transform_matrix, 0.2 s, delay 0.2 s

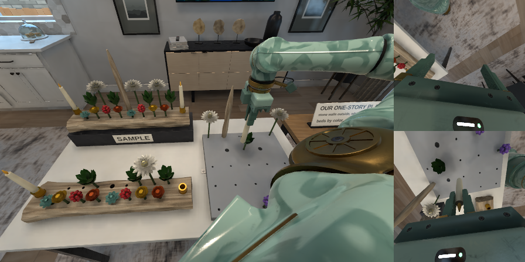R 278 -470 261, 0 -1 -100, -77 64 0, 16. L 326 424 309, 0 0 -100, 0 100 0, 110. Base. Head -43 44. Camera 106 -56 605, 52 -49 -70, -68 -73 0
right matrix: -0.642 -0.767 -0.003 0.278 -0.767 0.642 -0.008 -0.470 0.008 -0.003 -1.000 0.261; gripper: 0.016
left matrix: -1.000 -0.001 -0.002 0.326 -0.001 1.000 -0.001 0.424 0.002 -0.001 -1.000 0.309; gripper: 0.110
base: 0.000 0.000 0.000
head: -0.753 0.773

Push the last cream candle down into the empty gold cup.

right matrix: -0.642 -0.767 -0.002 0.302 -0.767 0.642 0.002 -0.364 0.000 0.003 -1.000 0.249; gripper: 0.012
left matrix: -1.000 -0.001 -0.002 0.326 -0.001 1.000 -0.002 0.424 0.002 -0.002 -1.000 0.309
head: -0.752 0.773
